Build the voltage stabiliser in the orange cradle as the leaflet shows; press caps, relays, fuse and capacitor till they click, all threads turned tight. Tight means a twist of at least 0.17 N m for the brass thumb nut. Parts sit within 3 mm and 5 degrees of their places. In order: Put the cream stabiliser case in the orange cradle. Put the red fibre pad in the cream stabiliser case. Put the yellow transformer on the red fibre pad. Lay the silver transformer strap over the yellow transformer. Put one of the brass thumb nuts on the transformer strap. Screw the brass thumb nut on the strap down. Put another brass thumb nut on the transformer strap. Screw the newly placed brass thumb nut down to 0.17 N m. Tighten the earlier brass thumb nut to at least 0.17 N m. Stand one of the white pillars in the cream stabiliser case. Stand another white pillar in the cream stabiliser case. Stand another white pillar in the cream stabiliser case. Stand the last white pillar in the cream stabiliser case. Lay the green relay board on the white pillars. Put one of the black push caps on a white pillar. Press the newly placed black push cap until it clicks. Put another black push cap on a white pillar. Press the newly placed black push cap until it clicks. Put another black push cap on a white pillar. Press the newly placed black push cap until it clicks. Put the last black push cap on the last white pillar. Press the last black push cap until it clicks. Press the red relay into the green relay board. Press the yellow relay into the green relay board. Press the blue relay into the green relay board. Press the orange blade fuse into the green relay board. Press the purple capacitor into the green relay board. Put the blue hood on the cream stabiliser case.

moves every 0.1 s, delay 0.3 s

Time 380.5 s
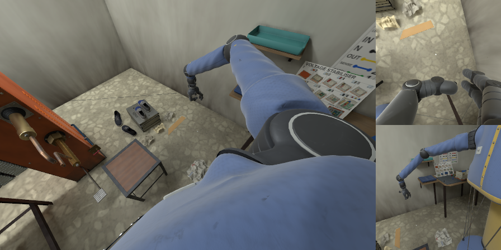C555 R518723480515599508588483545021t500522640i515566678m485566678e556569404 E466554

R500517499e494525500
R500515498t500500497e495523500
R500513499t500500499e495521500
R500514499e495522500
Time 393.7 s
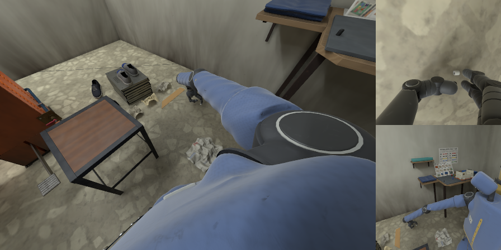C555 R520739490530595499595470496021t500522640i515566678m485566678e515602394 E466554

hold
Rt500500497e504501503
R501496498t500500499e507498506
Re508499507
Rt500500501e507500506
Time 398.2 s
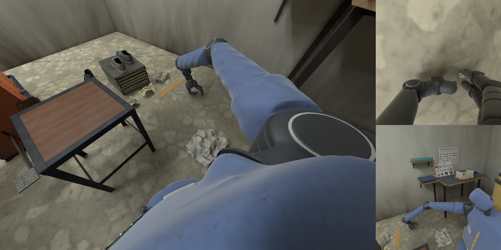C555 R518712489531595501595469502022t500522641i515566678m485566678e533572405 E466554

R500500499t500500497
R501503499t500500499
R501505498e498515497
R500505499t500500501e498517496
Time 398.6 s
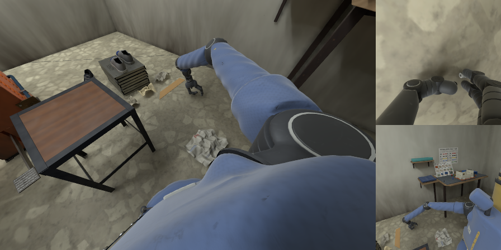C555 R518712489531595501595469502022t500522639i515566678m485566678e533572405 E466554

R500504499t500500501
R500505499t500500502
R500504499t500500502i500499500
R500503499t500500502m500498500
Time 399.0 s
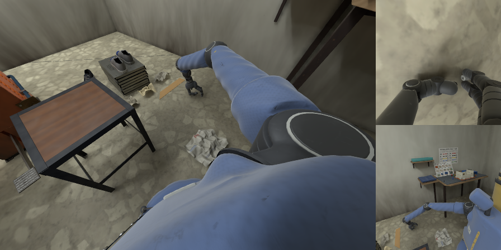C555 R518714489531595501595469502022t500522639i515566678m485567678e533575405 E466554

Rt500500501i500497501
Rt500500498
hold
R502500499t500499498
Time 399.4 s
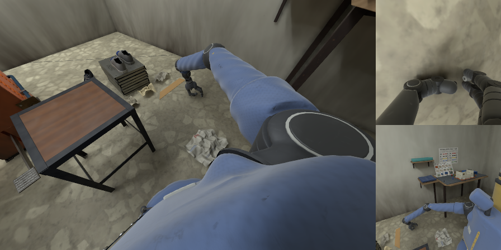C555 R518715489532595501595468502024t500522642i515568678m485568677e531577404 E466554

R502497499i501496501
R501494500i501497501
R501492500
R500493499t500500501i501500500m500500501
R500495499500500501500t500501501
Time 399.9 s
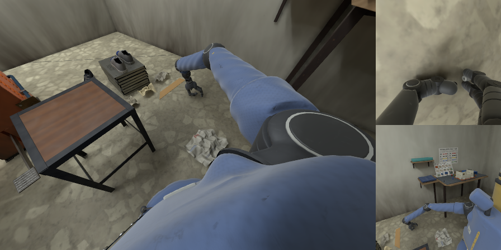C555 R518715489533595501594467502023t500521639i515566678m485567677e532577404 E466554

Rt500501502i500502500
Rt500500502m500499500
Rt500500501i500501500
hold
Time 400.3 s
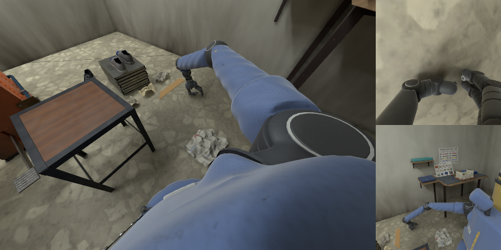C555 R518713489531595501595469502022t500521640i515565679m485566678e534575405 E466554

hold
hold
hold
R491495499500497500500
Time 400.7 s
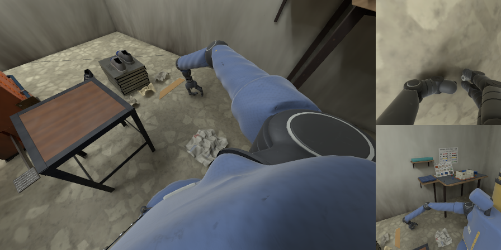C555 R518713489531595501595469502022t500522642i515566679m485566678e534575405 E466554

R482492498500495500500
R482491498500494502500
R489492498500495504500
R495492498499497507500
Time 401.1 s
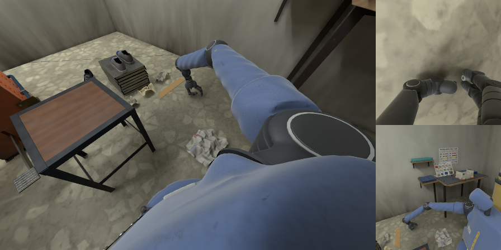C555 R516713489531595501595469505021t500522641i515566679m485566678e534574405 E466554

R499491498499497510500
R502491498499497512500
R502490498498497512500
R502491498498497512500
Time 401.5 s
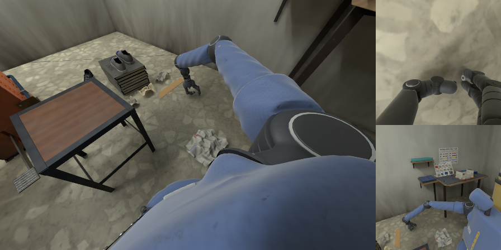C555 R511710488524597503596476511022t500522641i515566679m485566678e537570406 E466554

R503491498498498511500
R504492499498498512500
R503492499498498512500
R504492500498498512500
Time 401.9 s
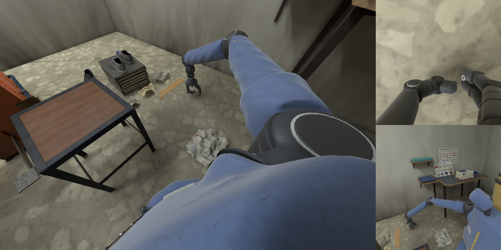C555 R511707487508600501598492515021t500522642i515566679m485566678e553565406 E466554

R503491499498498512500
R505492499498498511500
R504492499498498511500
R504493499497498512500
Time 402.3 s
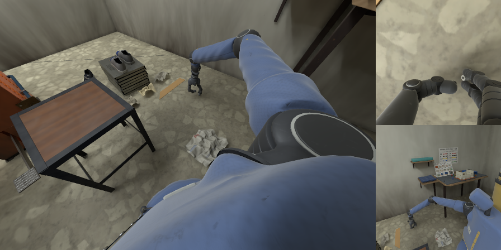C555 R512704487491600498598509518021t500522642i515566679m485566678e565564405 E466554

R505492500497499512500
R505493501498500512500
R506492501498500511500
R505493501498500511500
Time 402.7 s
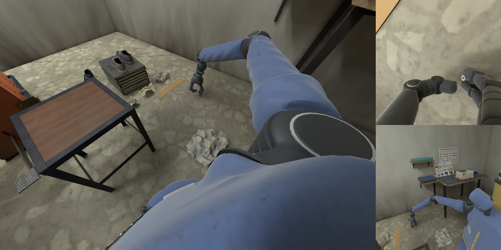C555 R513702486476597494595525520022t500522641i515566679m485566678e575565403 E466554

R505494501497500511500
R505495500497500510500
R502494500498500508500
hold
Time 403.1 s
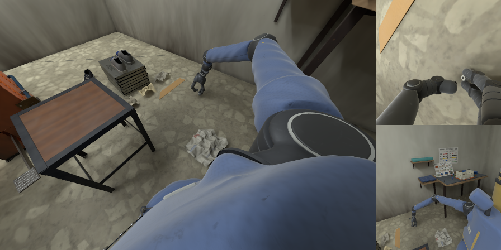C555 R515699487461592492589540520021t500522641i515566679m485566678e582567401 E466554

R501497500500500502500
hold
hold
hold
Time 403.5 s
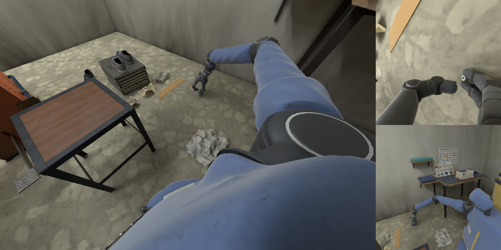C555 R515698487452587489585549518021t500522642i515566679m485566678e585569400 E466554

hold
hold
R502497500499500504500
R504495500499500508500
R506495501498501511500
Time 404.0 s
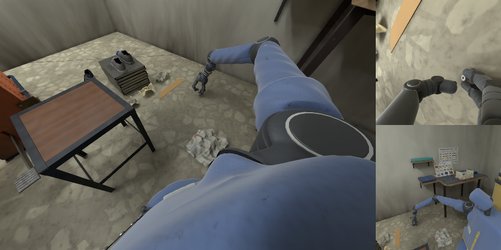C555 R515698487452587489585549519022t500522642i515566679m485566678e586569400 E466554

R506495501498501511500
R506495501498500512500
R506494500498500512500
R506494500497500512500
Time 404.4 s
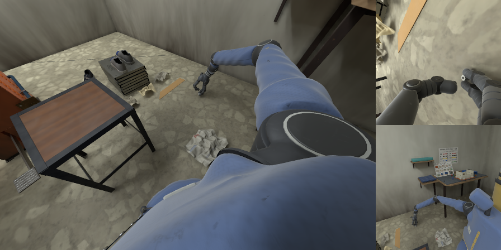C555 R517697487442581488579559517021t500522641i515566679m485566678e588572398 E466554

R507496501497500511500
R506496501498500511500
R506497501498500512500
R507496501497500512500
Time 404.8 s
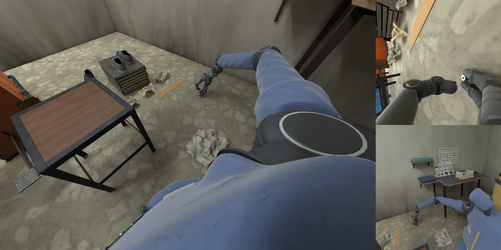C555 R519695488430570485568572514022t500522641i515566679m485566678e591577397 E466554

R506497501497500512500
R505496501498500510500
R504498499499500508500
R502497500
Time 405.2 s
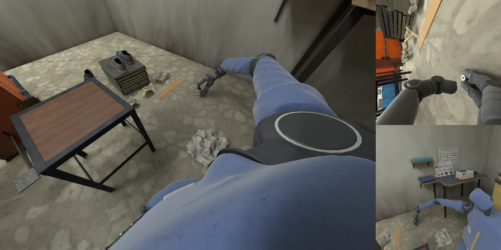C555 R522694489420557482556582512021t500522641i515566679m485566678e589584395 E466554

hold
R500497499500501501500
R500498499
hold
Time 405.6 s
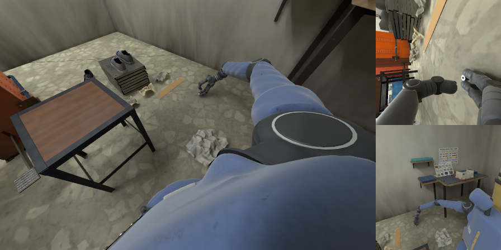C555 R523693489415549482548587511021t500522641i515566679m485566678e587590394 E466554

hold
R500499499
R500500499
R500500499
